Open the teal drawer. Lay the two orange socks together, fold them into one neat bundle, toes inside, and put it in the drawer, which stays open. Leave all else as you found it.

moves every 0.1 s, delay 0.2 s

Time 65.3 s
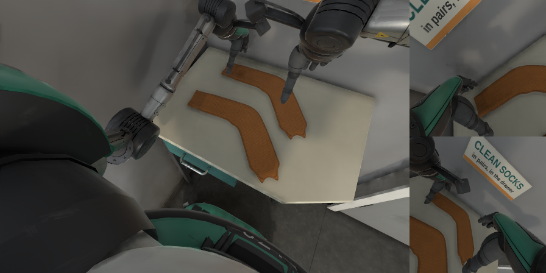C561 R546578325500600499550500586096t515488623i521606624m504606625r487607622l472604602e602529251 L520600375499600500451500413096t515512623i521394624m504394625r487393622l472396602e453588300

hold
B497500501
B489499503
B477498506
B466497509
L498496496 B455497512
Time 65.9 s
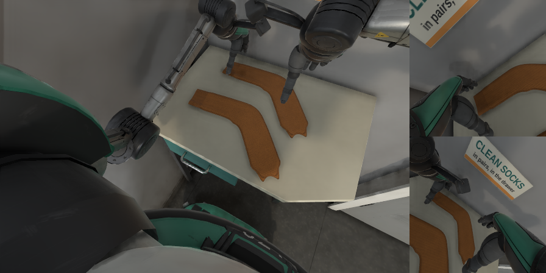C561 R546578325500600499550501586096t515488623i521606624m504606625r487607622l472604602e602529251 L519601375499600499451499413096t515512623i521394624m504394625r487393622l472396602e453588300

B446496515
B439495517
B434494518
B430493519
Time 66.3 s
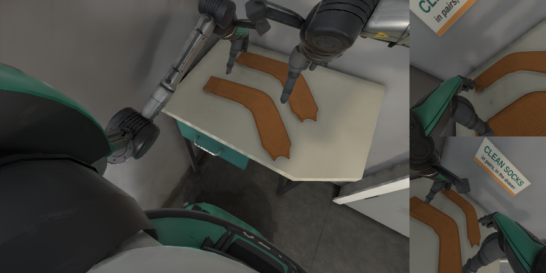C561 R546578325500600499550501586096t515488623i521606624m504606625r487607622l472604602e602529251 L519600375499600500451499413096t515512623i521394624m504394625r487393622l472396602e453588300

B428493519
B429494519
B432494518
B437494517
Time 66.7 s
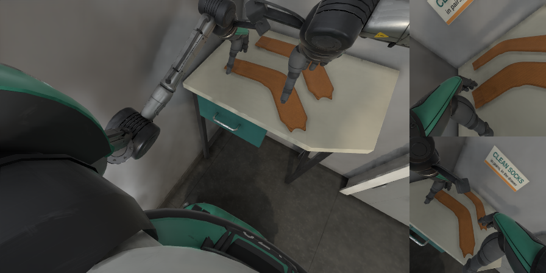C561 R546578325500600499550500586096t515488623i521606624m504606625r487607622l472604602e604529254 L520600375499600500451500413096t515512623i521394624m504394625r487393622l472396602e456588304

R501500501 B444495516
B452496513
B462497510
B473498507
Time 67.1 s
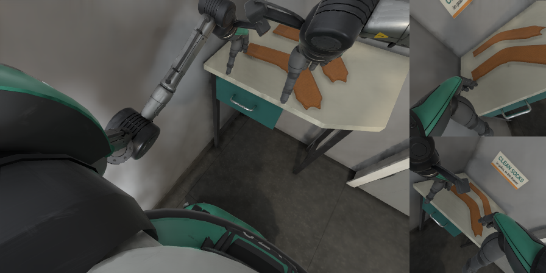C561 R546578325501600500550500586096t515488623i521606624m504606625r487607622l472604602e604529254 L520600375500600500451500413096t515512623i521394624m504394625r487393622l472396602e455588303

B485499504
hold
hold
hold
